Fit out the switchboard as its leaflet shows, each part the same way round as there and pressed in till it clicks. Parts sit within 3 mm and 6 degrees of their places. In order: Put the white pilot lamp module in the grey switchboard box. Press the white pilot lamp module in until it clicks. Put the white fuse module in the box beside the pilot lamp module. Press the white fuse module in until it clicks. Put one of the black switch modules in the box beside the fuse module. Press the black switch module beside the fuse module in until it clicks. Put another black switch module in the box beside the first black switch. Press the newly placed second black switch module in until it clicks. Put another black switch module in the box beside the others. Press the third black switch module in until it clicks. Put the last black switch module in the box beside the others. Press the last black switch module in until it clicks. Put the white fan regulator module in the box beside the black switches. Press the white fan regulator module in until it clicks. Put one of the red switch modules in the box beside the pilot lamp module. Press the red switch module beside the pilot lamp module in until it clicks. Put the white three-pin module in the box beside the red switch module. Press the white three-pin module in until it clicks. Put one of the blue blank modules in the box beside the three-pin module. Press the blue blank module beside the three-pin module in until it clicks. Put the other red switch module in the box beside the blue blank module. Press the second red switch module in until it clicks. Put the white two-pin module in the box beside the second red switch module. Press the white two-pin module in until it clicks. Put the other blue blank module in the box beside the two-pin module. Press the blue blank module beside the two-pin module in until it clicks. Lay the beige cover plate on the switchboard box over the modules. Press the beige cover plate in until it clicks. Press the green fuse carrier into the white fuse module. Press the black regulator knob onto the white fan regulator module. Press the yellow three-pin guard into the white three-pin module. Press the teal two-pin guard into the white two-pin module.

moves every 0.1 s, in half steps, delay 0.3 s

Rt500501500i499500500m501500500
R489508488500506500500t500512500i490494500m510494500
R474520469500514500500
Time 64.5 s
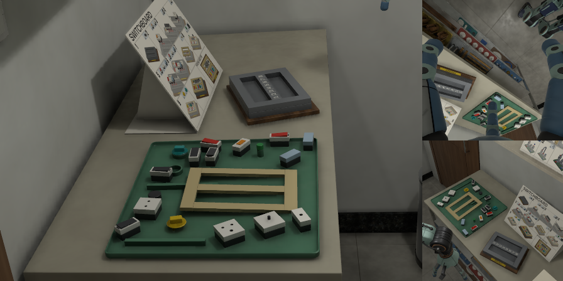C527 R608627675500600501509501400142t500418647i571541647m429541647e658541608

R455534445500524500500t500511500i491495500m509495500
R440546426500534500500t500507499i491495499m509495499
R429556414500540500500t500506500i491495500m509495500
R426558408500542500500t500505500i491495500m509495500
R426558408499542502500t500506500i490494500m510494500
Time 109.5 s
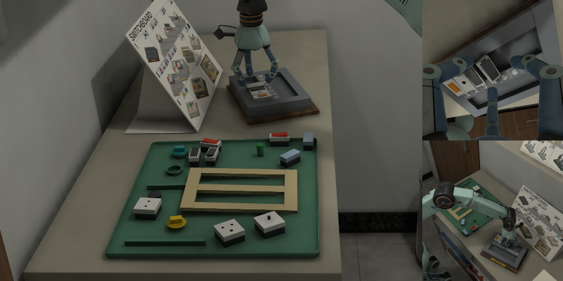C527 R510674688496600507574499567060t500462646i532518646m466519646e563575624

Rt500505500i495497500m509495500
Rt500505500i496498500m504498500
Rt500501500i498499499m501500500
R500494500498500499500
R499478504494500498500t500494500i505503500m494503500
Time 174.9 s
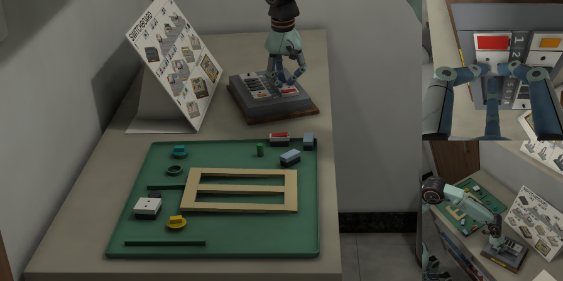C527 R530677682498600509405495531018t500485644i514509644m483509646e571564619

R492464389500482500500t500477502i522512502m479513502
R488484380498480499500t500481501i519511502m481511502
R488494377498478499500i512507500m488507500
R489498373497478497500
R489498373497478497500
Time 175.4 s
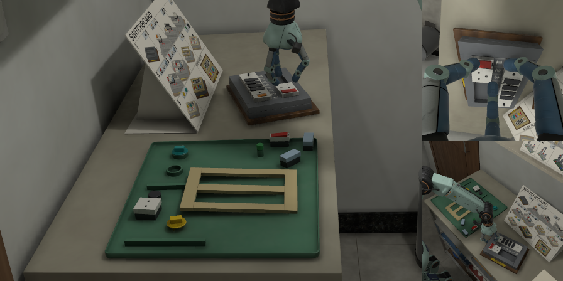C527 R528667662497599510402495521048t500466647i527516647m473516647e575553606

R489500373497478500500
R489504376497480500500
R489508376498480499500
R488520383498480499500
R489534397497482500500
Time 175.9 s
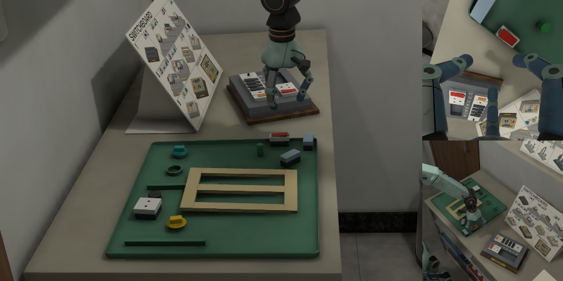C527 R525667628496600509400496500065t500459647i535520646m465520646e580545589

R494544431497488500500
R496544465497494500500
R499528489
hold
hold
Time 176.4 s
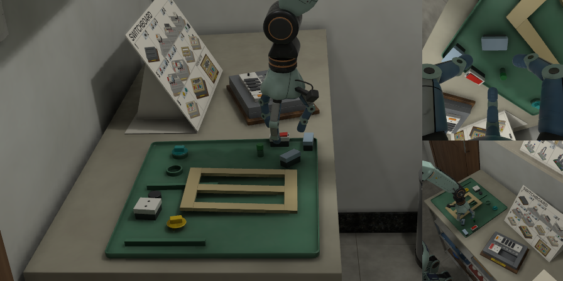C527 R522675602495600508401496485065t500459647i535520646m465521646e579545581

hold
R500510500
R501522498500498500500
R501528498
R501528498
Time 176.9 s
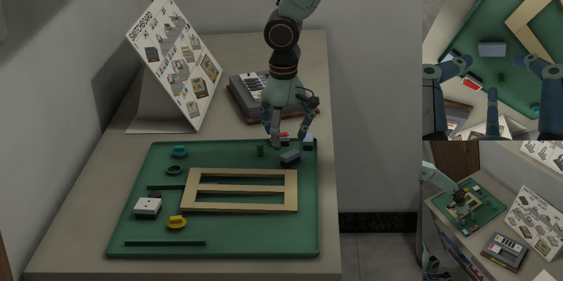C527 R522677601495600507401496485065t500459647i535520646m465521646e576546581

R500528500
R500524500t500506500i495497500m505497500
R500514500t500512500i490494500m510494500
Rt500512500i490494500m510494500
Rt500502500i498499500m502499500
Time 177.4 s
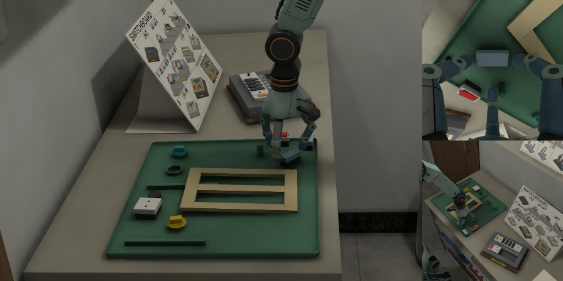C527 R522685601495600507401496484065t500459647i535520646m465520646e571549583

Rt500503498i496496498m503498498
Rt500506497i491493496m506497497
R500496500t500509497i490492496m508495497
R500474500t500510498i490491497m508495498
R500448506i491490497
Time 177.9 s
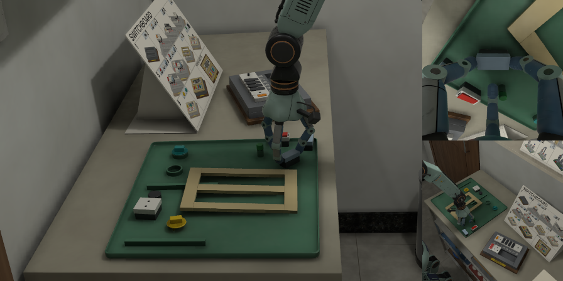C527 R522686601495600507401496484049t500467647i529518647m473515646e570550583

R502432528500504500500
R502428558500510500500t500509497i492489497
R503444591500514500500
R506470612500516500500
R506488620500518500500
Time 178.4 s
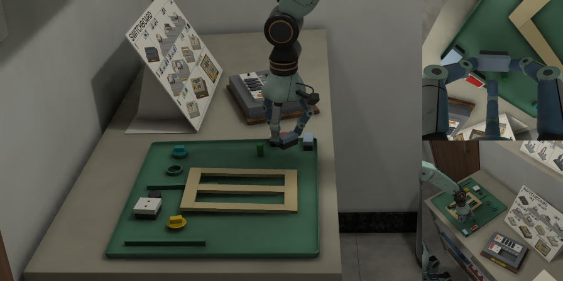C527 R523674606495600507401496486040t500469647i527519646m482510643e577546582

R506496623501518498500i492487496
R508500624501518498500
R506502623503518500500
R506502623503520500500
R506502623503520500500
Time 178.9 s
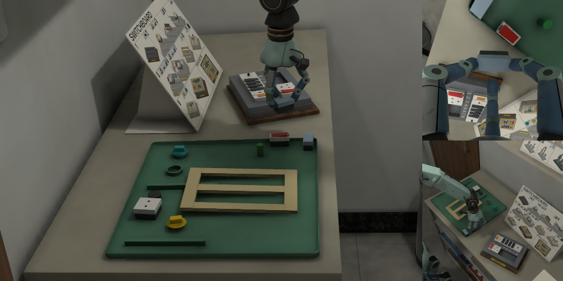C527 R525667637496600507400496502040t500469646i527519646m482510643e579546591

R505502622503518500500
R506502620503518500500
R506506617503518500500
R507510604503516500500
R505514579503512500500
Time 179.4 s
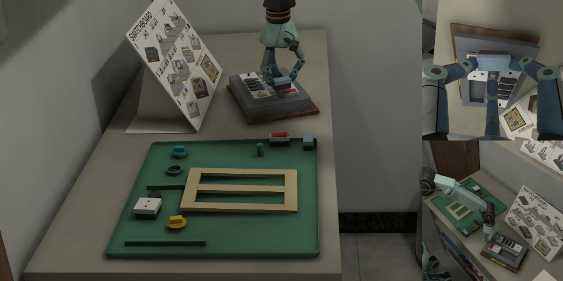C527 R527667670497600508402496520040t500469646i528518646m482510643e574555608

R503518551503508500500
R500512524
hold
Ri493487496
hold
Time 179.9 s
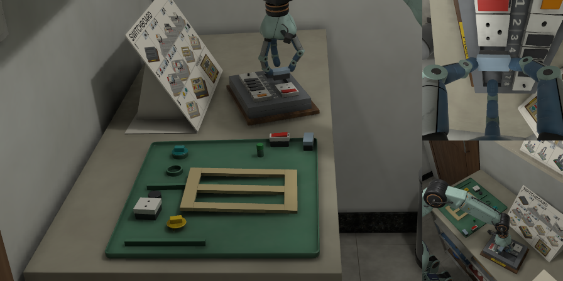C527 R528671692499600509405496531040t500469646i528518646m482510643e571566623

R500502500
R503506500494498500500
R503512500487496499500
R500518500487498499500
R500522500490498499500
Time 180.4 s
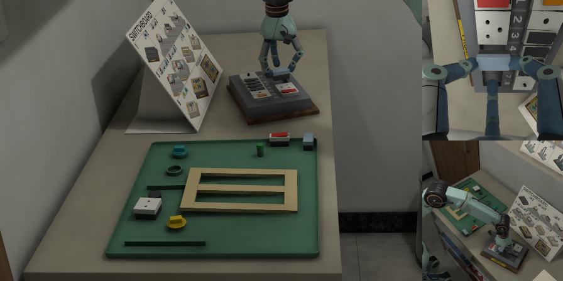C527 R528671692499600509405496531041t500469646i529517646m482510643e571567623

R500520500493500499500
R501520498496500499500
R501516498
R501512498502500501500
R500508497506500502500
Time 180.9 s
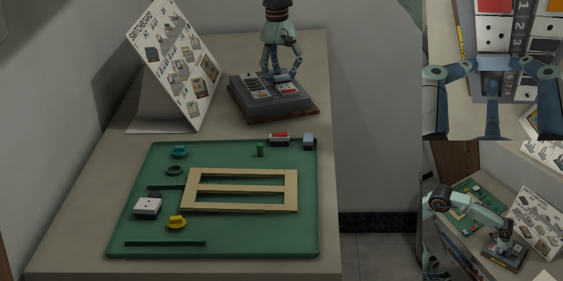C527 R528676692500600500404500529041t500469646i529517646m482510643e570572628

R501504496509500502500t500507498i493492498
R501500496507500501500t500502499i498497499
Rt500499500i501500500m499501500
Rt500496500i504500500m497502500
Rt500495500i505501500m495503500
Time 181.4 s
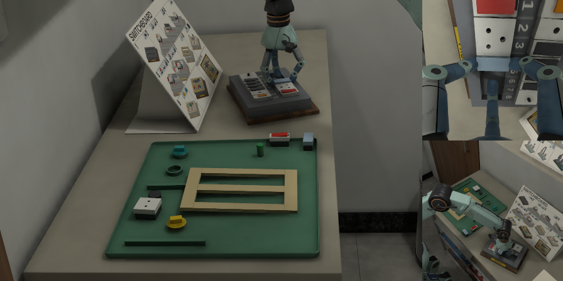C527 R529678692498600503404497529041t500468646i527519646m482510643e570571627

Rt500489500i511504500m486508502
Rt500492500i508503500m485508503
Rt500496500i504501500m487507503
Rm493504502
Rm496502501
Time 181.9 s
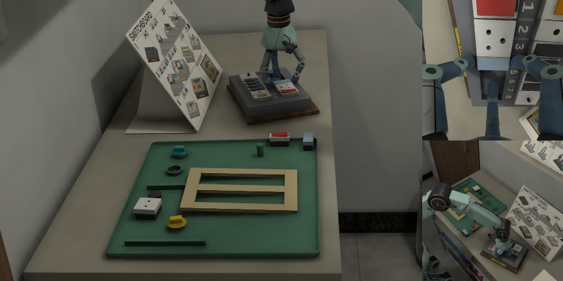C527 R529678691498600504404497529057t500460647i535521646m475515644e570571626

R500498500m500501500
R498484499t500504499i495497499m505497499
R500470497503502500500t500505500i496498500m504498500
R499470492507504501500t500512500i490494500m510494500
R501478487510504501500t500511501i491495501m510495501
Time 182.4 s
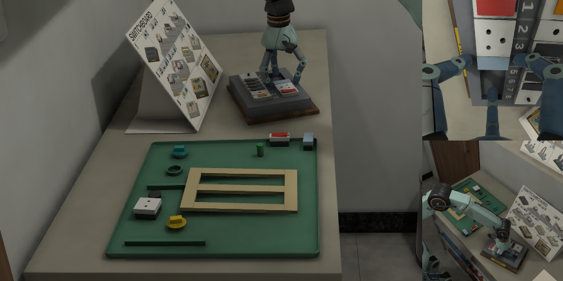C527 R529678691498600504404497529067t500458647i537521646m465520647e570570626

R501488493507502501500t500511500i490494500m510494500
Rt500512500i490494500m510494500
R500502500t500505500i491495500m505497500
Rt500505500i496498500m504498500
Rt500501500m501500500
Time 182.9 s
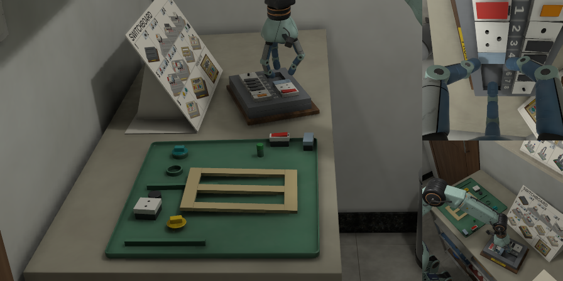C527 R529672690498599510405495531039t500473647i525514646m477513647e571565621

R500506500t500505499i497498498m505497498
R500518500t500501500i499499500m501499500
R500522500t500502499i497498499m503498499
R500516500t500499500i501501500m499500500
R501516498i500500501m499501501
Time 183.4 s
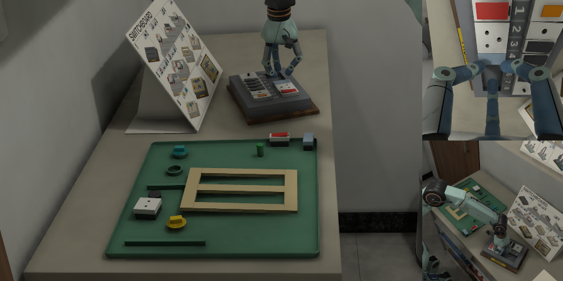C527 R529673690498599510405495531024t500480646i518511646m483510646e571565622

R501520498i500500501m499501501
R501522498t500499501i501500501
R501528498t500499501m501499500
Rm501499499
hold
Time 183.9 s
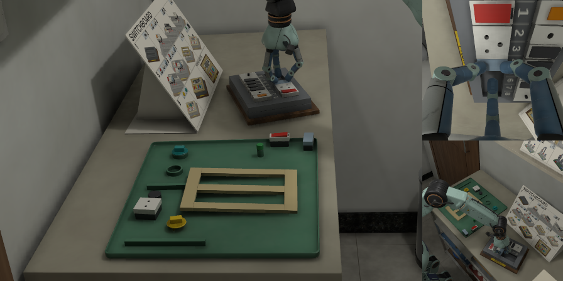C527 R529676689497599510405494531024t500481645i517511646m483510647e570567623

hold
R498498499t500499501i499498500m502499499
R496470489500498500500t500501500i497497499m504498498
R493448451498486499500t500496501i502500500m498501500
R491448404498472496500t500486501i512506501m487508501
R487468379497466495500t500478501i519510502m479512502
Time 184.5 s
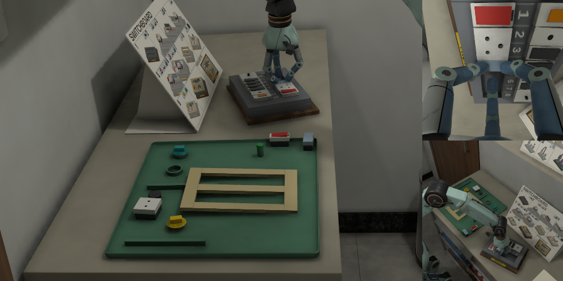C527 R529676689498600509405495531022t500481646i517511646m484509646e570567623

R486486371495462496500i517509501
R486496368493460496500
R486498368493462496500m495503500
R487502369493462496500
R486508368493462496500
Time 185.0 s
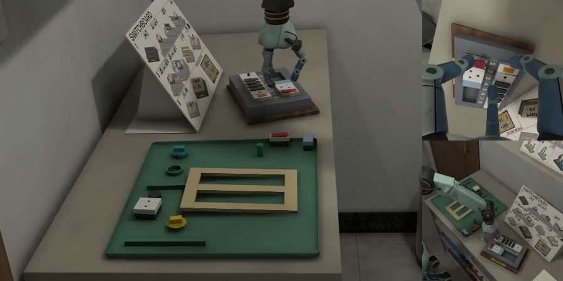C527 R525667660498600507400498503060t500461647i533519647m468519647e574554606

R488522377494464498500
R490536390494468498500
R492546424494478498500
R495546463496488499500
R499530486
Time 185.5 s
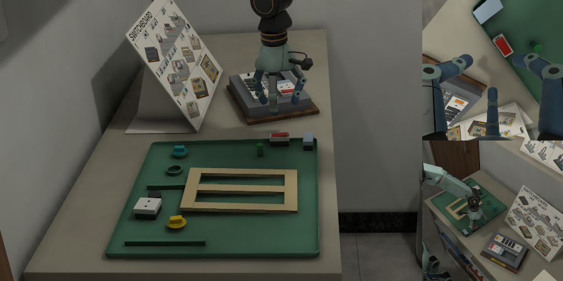C527 R522670625500600502405501468065t500459647i536520647m465520647e576548591

hold
hold
hold
R497510500
R498522499500502503500
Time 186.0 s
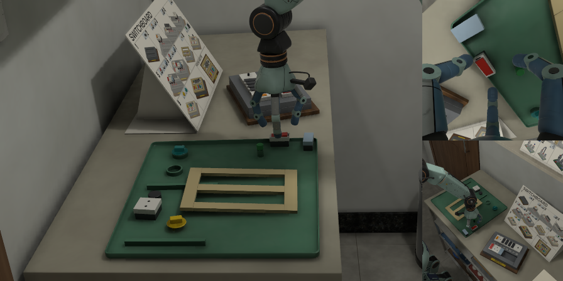C527 R521678617501600500408501461066t500459647i536520647m465520647e571550590

R500528497
R500528500
R500526500
R500522500t500506500i495497500m505497500
R501512498t500512500i490494500m511494500
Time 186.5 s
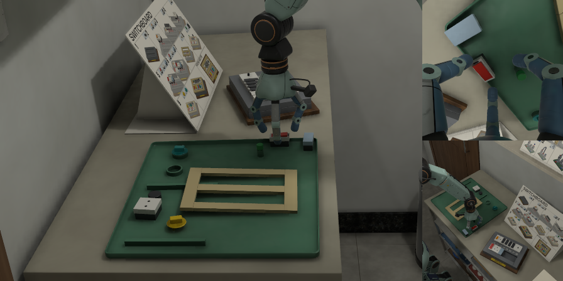C527 R521682617500600500408500461066t500459647i536520647m465520647e569552591

R501504498t500512500i490494500m511494500
Rt500501500i498499500m502499500
Rt500502498i497499498m505495497
Rt500506497i494497497m508492496
R500496500t500509497i491495497m510492496
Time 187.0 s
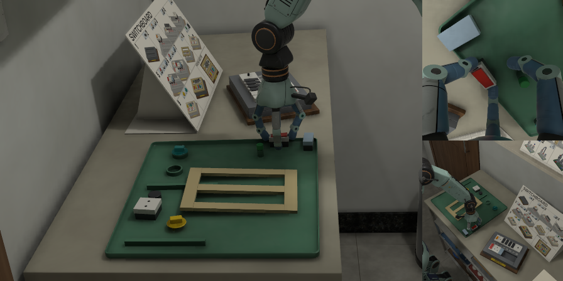C527 R521686617500600500408500461049t500468647i527515647m471518648e567554592

R499474502t500510498m509492497
R500448506500504500500t500510498i495497499m509491497
R502428528500526500500m508489497
R503422554500554500500
R503444575500576500500
